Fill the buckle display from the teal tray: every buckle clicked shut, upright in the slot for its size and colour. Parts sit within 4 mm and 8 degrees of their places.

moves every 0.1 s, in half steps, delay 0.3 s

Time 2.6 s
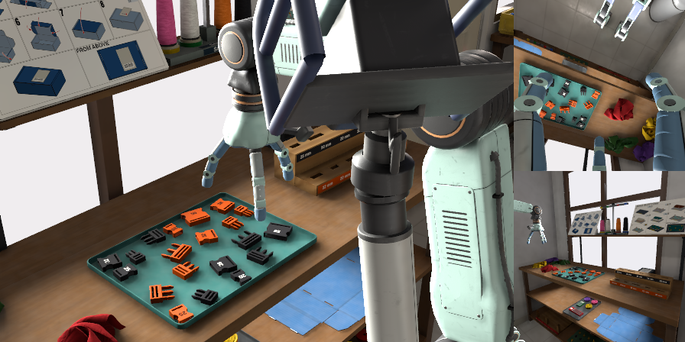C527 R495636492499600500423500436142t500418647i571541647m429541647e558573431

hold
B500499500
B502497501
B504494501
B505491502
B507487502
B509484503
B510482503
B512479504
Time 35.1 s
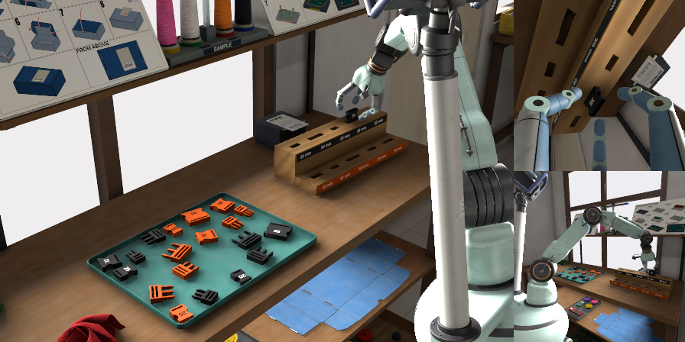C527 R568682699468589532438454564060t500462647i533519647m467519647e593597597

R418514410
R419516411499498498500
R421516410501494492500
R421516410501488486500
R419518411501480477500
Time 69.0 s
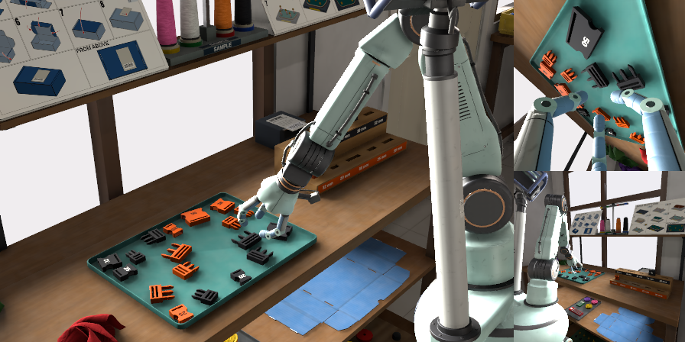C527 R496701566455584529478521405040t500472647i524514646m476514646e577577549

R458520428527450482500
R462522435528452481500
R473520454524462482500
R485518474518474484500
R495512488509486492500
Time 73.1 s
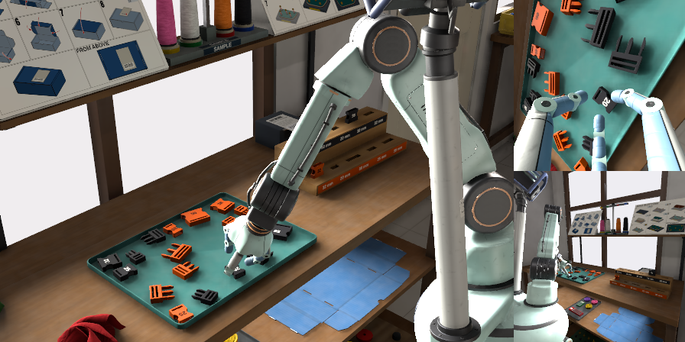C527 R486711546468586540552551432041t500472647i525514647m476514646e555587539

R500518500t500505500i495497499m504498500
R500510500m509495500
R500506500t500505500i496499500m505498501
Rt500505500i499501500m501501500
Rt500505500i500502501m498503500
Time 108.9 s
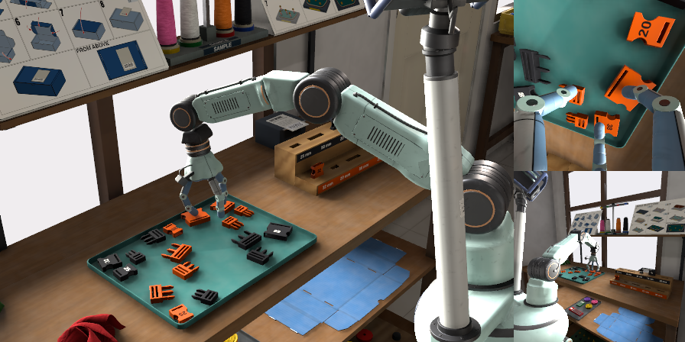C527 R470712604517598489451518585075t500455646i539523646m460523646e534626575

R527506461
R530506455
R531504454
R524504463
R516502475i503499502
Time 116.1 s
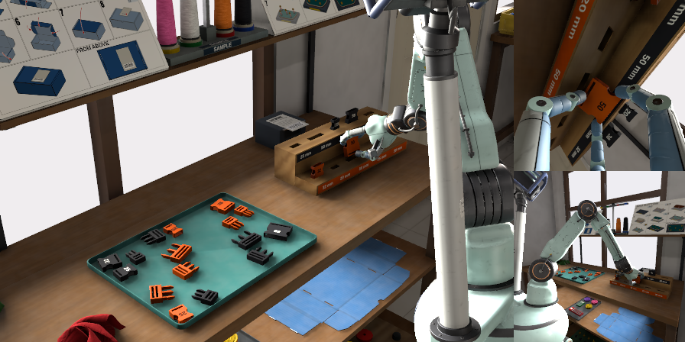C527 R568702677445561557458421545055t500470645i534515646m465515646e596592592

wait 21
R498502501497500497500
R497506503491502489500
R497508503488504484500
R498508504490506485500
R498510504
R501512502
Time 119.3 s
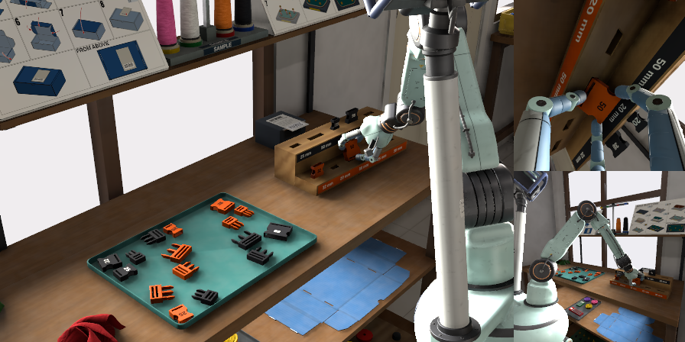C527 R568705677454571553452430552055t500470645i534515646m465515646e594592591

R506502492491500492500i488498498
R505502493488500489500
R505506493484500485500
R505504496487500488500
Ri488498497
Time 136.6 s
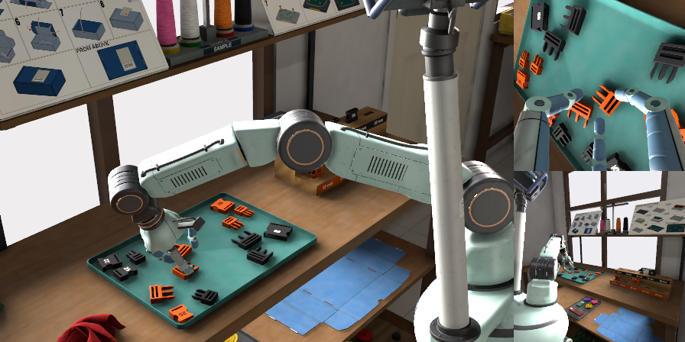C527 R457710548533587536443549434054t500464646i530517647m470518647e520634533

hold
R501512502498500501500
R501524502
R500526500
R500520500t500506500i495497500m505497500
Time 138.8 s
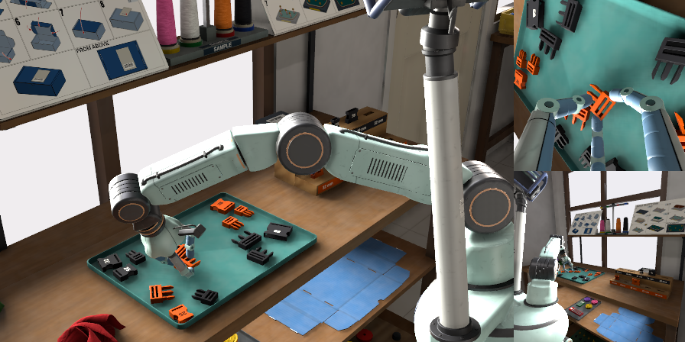C527 R457713548532587538443550435034t500480644i526511646m475510646e520634533

R573472583495518528500
R576476583495522534500
R578478586495526539500
R578480583493528543500
R580480584494532545500
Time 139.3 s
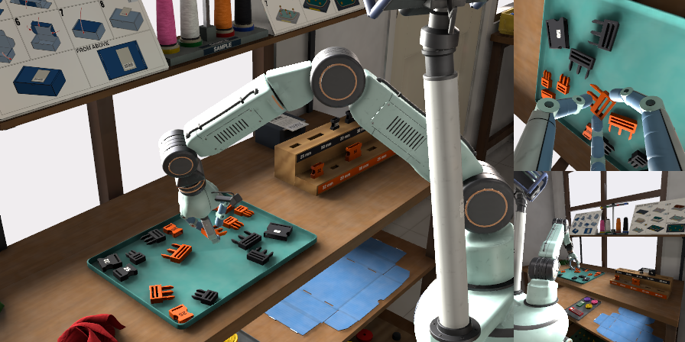C527 R474702568518593532426534443034t500480644i526511646m475510646e537605546

R577482584496534544500
R577486584497536545500
R577486584499538544500
R575486586500538543500
R575488586503538543500
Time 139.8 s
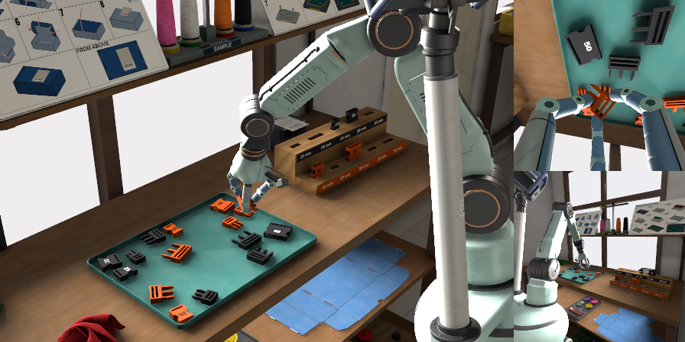C527 R492697589490596526407500464034t500480644i526510646m475510646e565584556

R575490586503538543500
R577490584502540541500
R574490584503538540500
R575490586504538541500
R577494587503538543500
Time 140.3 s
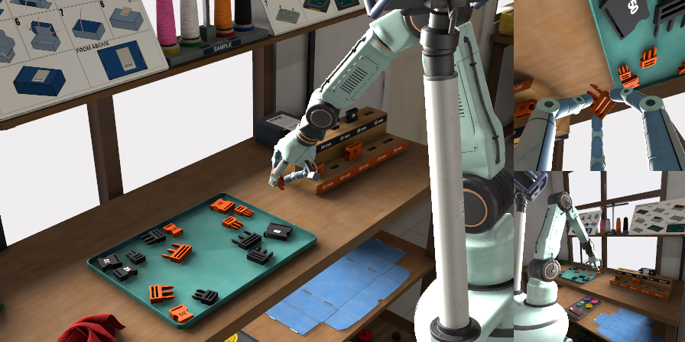C527 R514694615460584536410456502034t500480644i526510646m475510646e583577556

R574498584504536541500
R567502577506534543500
R558506566503530543500
R540510545502522538500
R521512524501514528500
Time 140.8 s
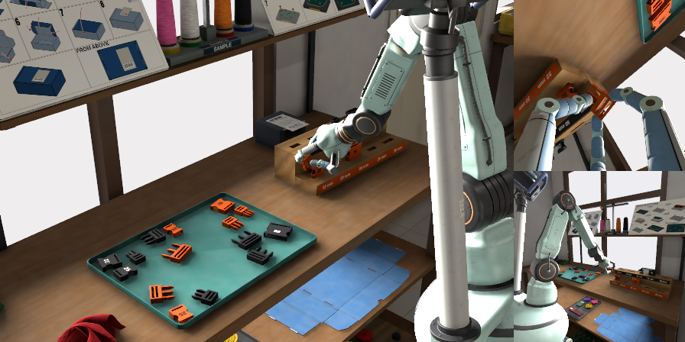C527 R534692639446564554440425528034t500480644i526510646m475510646e587577561

R509508511500508516500
hold
R499500498501500502500
R499500498
hold
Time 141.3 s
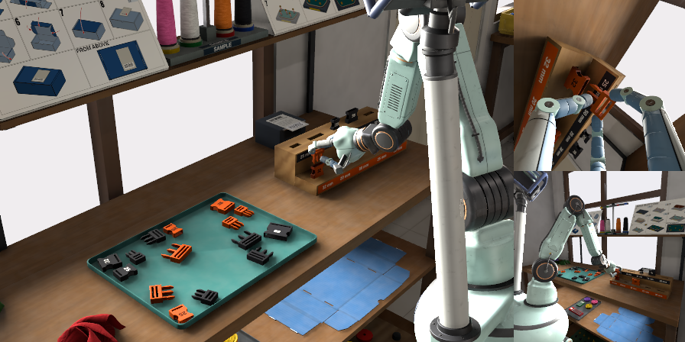C527 R541693648440549563466413535034t500480644i526510646m475510646e586583574

hold
R498506501
R500510503
R500512503503500500500
R501510502
R500512500
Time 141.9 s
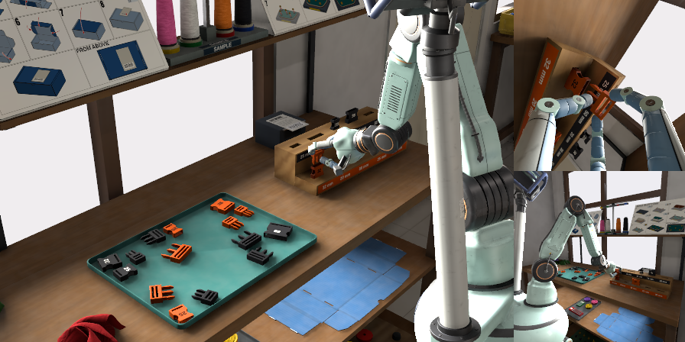C527 R541694648439548563466413535034t500480644i526510646m475510646e585583575

R500512500
R500512500
R500510500
R500510500
R500512500
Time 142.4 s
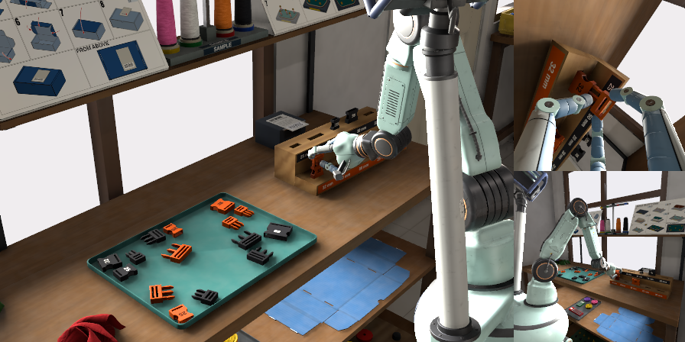C527 R541697648439548564466412534034t500480644i526510646m475510646e584586578

R500512500
R500512500
R500512500
R500512500
R499508498
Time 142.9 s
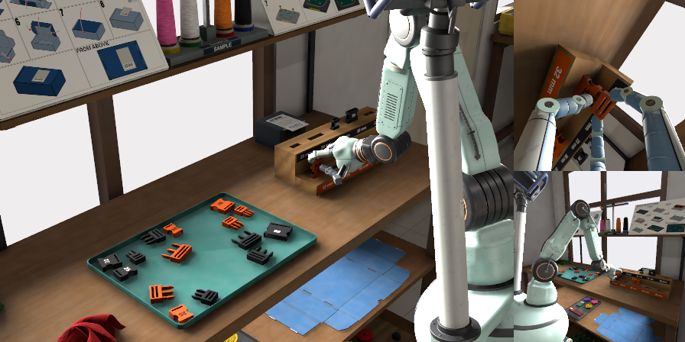C527 R541700648440548564466412534034t500480644i526510646m475510646e583588581

R499502498
R500496500
R500496500
R500496500
hold
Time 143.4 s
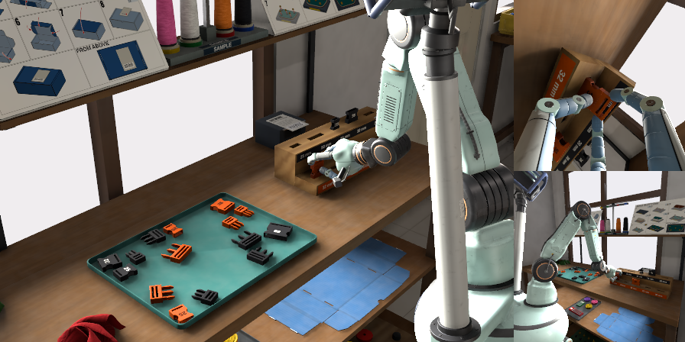C527 R541702648439547564466412533035t500480644i526511646m475511646e582589583

hold
hold
R500502500
R500504500m510498497
R500504500t500496501i493500498m507500498
Rt500490502i499503500m500504500
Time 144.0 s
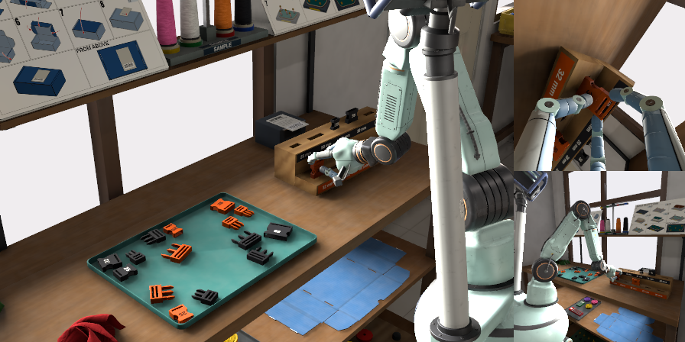C527 R541701648440548564466412534034t500480644i526510646m475510646e583588582

Rt500487503i504506501m496506501
Rt500490502i504506501m496507501
Ri504505501m496506501
Ri502502500m498502500
Ri500501500
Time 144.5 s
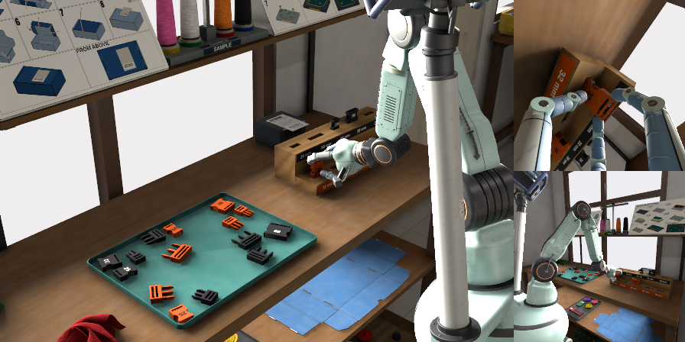C527 R541702648439548564466412534044t500471646i527513646m473513646e582589583

R500498500
R500486500501500502500
R499472498504498502500
R492456485506496498500
R485450468506492489500t500496500i503502500m497502500
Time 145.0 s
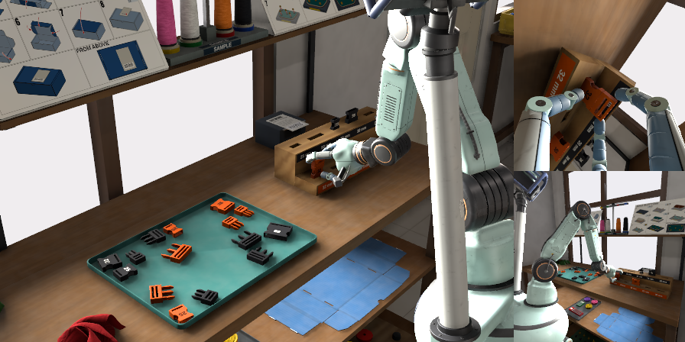C527 R541701648439547564466412533054t500466647i530518647m470518647e582589583

R472464444503484476500
R463484428498476462500i503501500
R458496419494470454500
R458500419494468454500
R457504421496466456500
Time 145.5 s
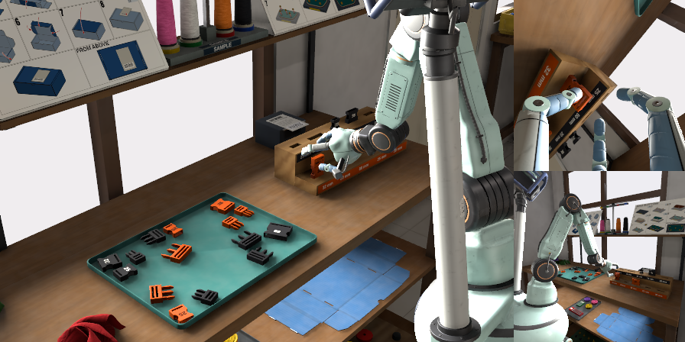C527 R537692639440552560453416526060t500462647i532519647m467519647e585581569

R457508421496464456500
R456512419494464457500
R456514419496464456500
R456516419496462459500
R453520413496460459500
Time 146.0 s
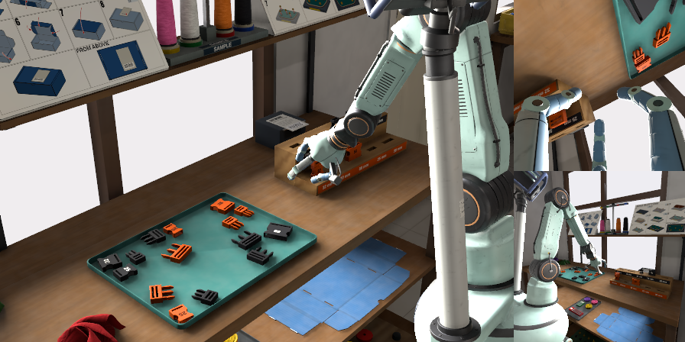C527 R526693616452578541417445507061t500462647i533519647m467519647e590574553

R452522412494460457500
R454520415497460457500
R456522416497460457500
R456524419499460456500
R456526419501460456500
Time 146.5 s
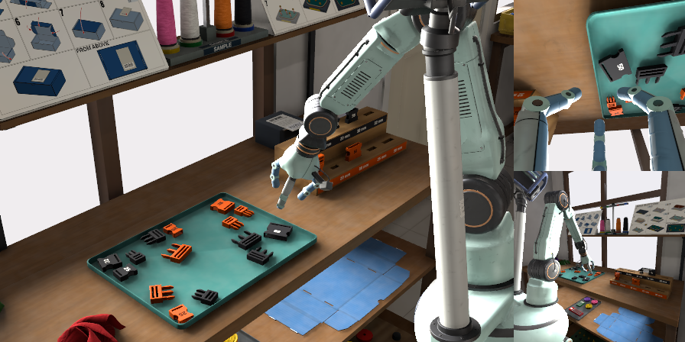C527 R514698593475593526405481475061t500462647i533519647m467519647e585575552

R457528421501462456500
R461530428503466455500
R463534434506470455500
R475530453507478462500
R486524475505486472500
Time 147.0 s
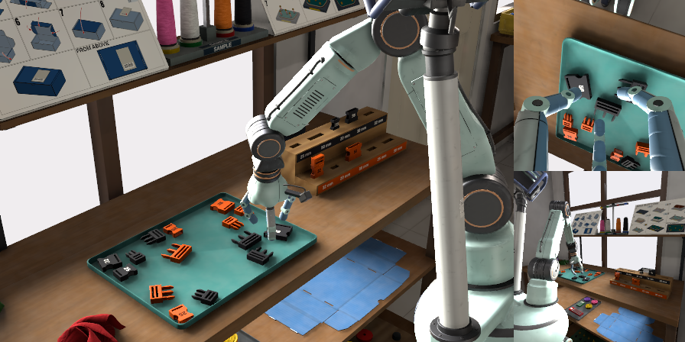C527 R504705571507597524421520442061t500462647i533519647m467519647e566583552

R496512493502494485500
R499504498500498494500
R501500502
hold
hold
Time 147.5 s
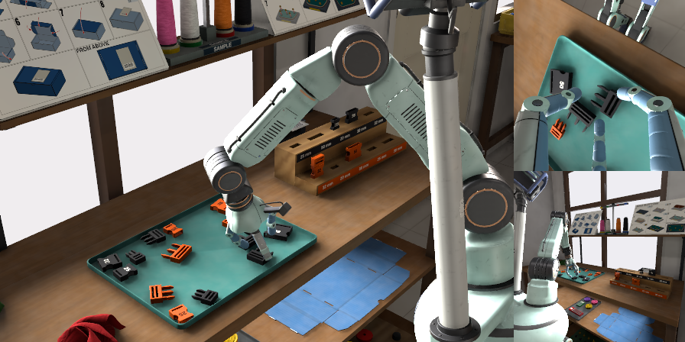C527 R500710562528591531439542433061t500462647i533519647m467519647e547595547

hold
R499512498
R500524497500498500500
R502526499
R500520500t500505500i495497500m504497500
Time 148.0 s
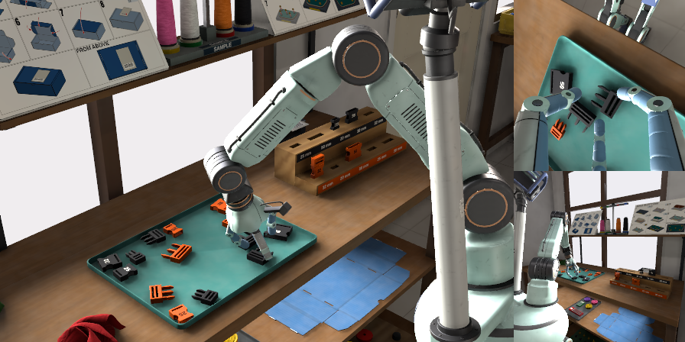C527 R500711562528591531438541433061t500462647i533519647m467519647e547595547

R500512500
Rt500505500i495498500m504498500
Rt500505500i495498500m504499500
Rt500502500i499501500m501501500
Rt500502499i495499499m505499499
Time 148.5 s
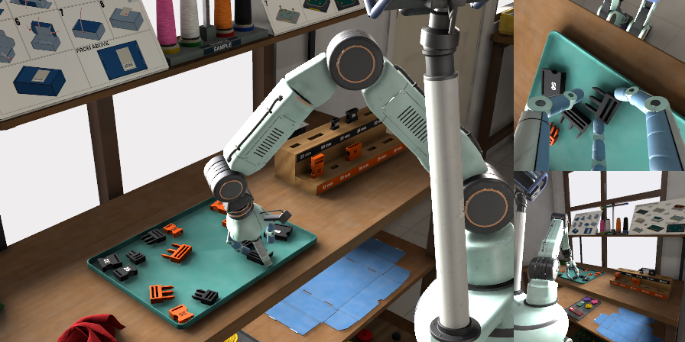C527 R500715562528591531439541432053t500466647i530516647m469516646e544597547

Rt500505498i491496497m509496498
Rt500507498i488495496m512495497
hold
R500502500
hold
hold
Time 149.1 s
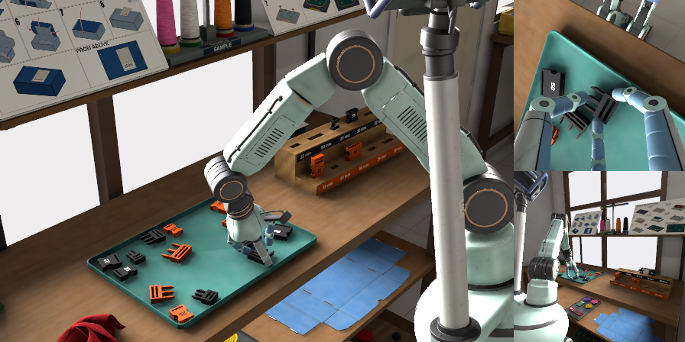C527 R500716562528591531439541432044t500474645i529513646m471513646e544597547

R500486500500500503500t500497500i492500498m507500498
R502470506500502506500t500499500i489498497m510499497
R515456526501506507500
R529450554504514507500t500501500m511498497
R540454579505520506500
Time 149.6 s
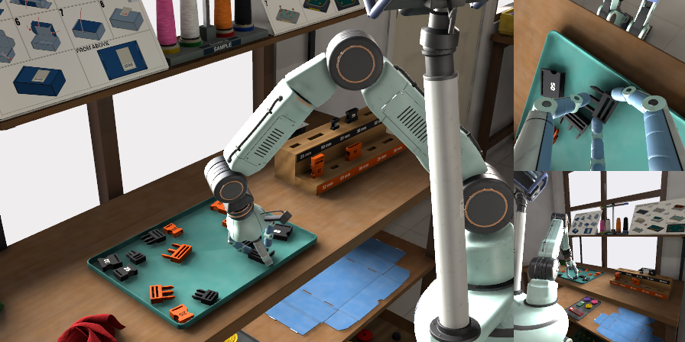C527 R500715562527591531439541432042t500475644i529513646m471512646e545597547

R548460594504526505500
R550464600500532506500
R552468601492538509500
R553470603485544513500
R554470604480548517500
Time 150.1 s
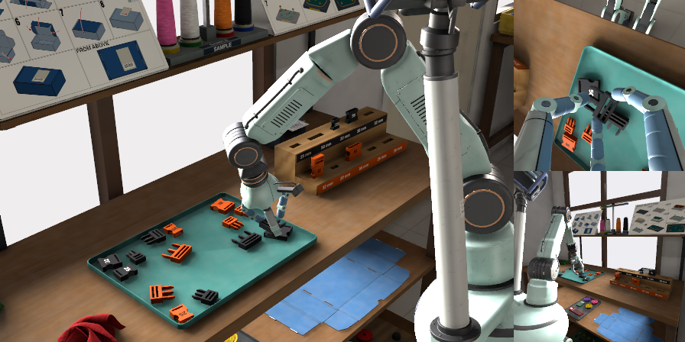C527 R507704575525592530429538441042t500475644i529513646m471512646e557588553

R553472605480548523500
R553474603483546526500
R554472604485544529500
R556474603488542532500
R557476601491540535500
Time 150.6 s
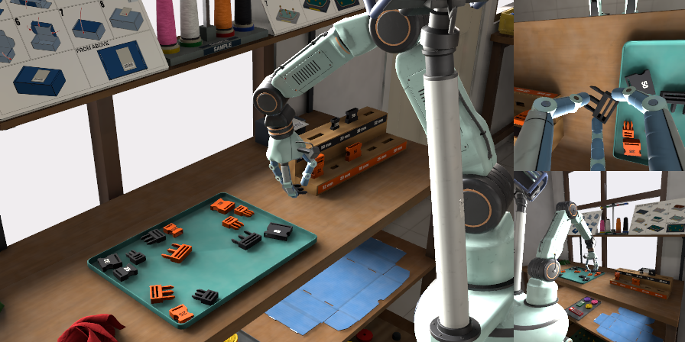C527 R522695606519598505405520475042t500475644i529513646m471512646e570584564

R556478600495538537500
R556478603499538538500
R557478601502536538500
R557478601506534540500
R555482598510532539500
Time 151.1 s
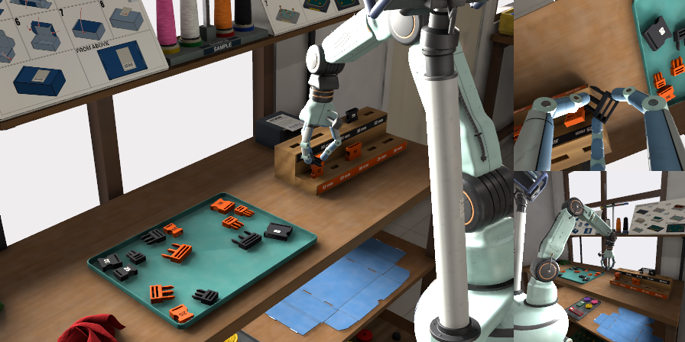C527 R536688634487599492402488513042t500475644i529513646m471512646e581584573

R555482598513530539500
R556484600516530539500
R556484600520530538500
R553486600523530535500
R552488598526530533500
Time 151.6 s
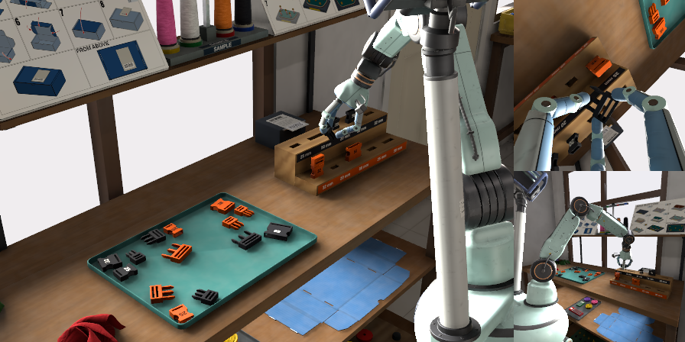C527 R550682663451587506421453540042t500475644i529512646m471512646e591586583

R552490598529532533500
R547494589529532530500
R538500576527530527500
R524506551521528521500
R512510526515522514500
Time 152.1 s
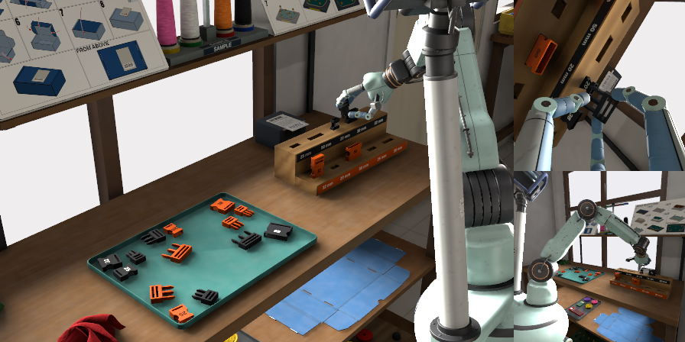C527 R565678691432562539455423544042t500475644i529512646m471512646e600592593

R502508509509512508500
R498504501503504503500
hold
hold
hold
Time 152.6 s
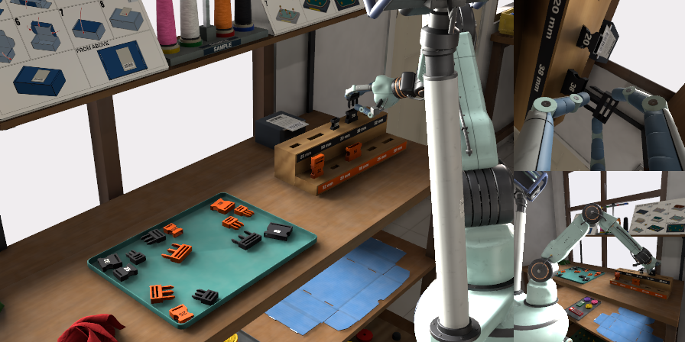C527 R572678704434542563477410537042t500475644i529512646m471512646e602597599

R497500500
hold
R497500500
hold
hold
hold
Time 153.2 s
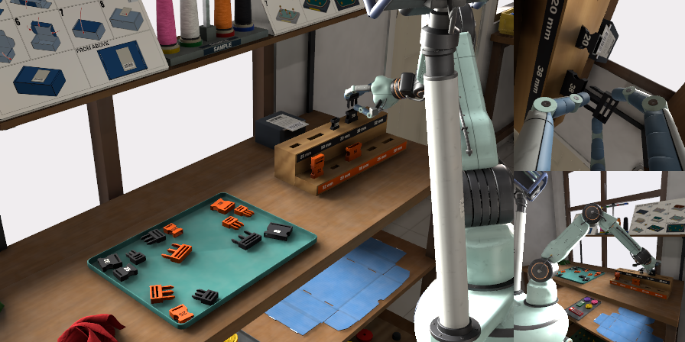C527 R571678704434542563478410537042t500475644i528512646m471512646e602597599

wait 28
R500502500501500502500
R503506500504500502500
R503510500504500502500
R503512500505500503500
R501512502
R500512500
R500512500
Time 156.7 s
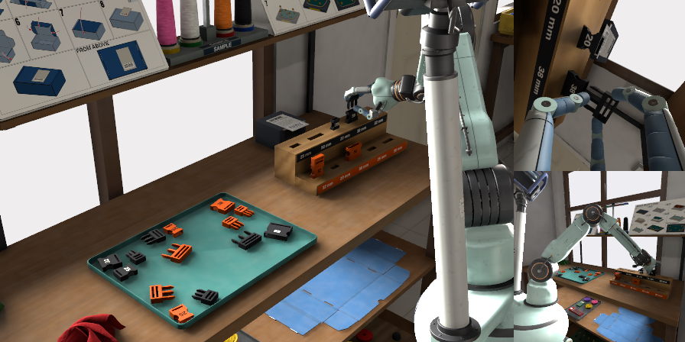C527 R571679705434540563479409536042t500475644i528512646m471512646e602598599

R500512500
R500510500
R500510500497500497500
R499510498488498489500
R500510500483498483500
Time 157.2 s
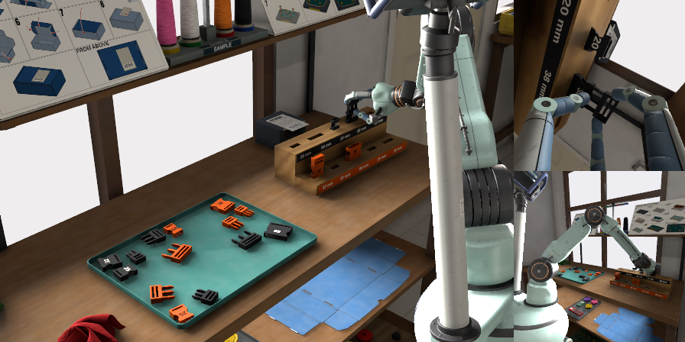C527 R572683705434538564480408534042t500475644i529512646m471512646e602599601

R503508500483498483500
R502510499484498485500
R500510500485500486500
R500506500489500491500
R500500500
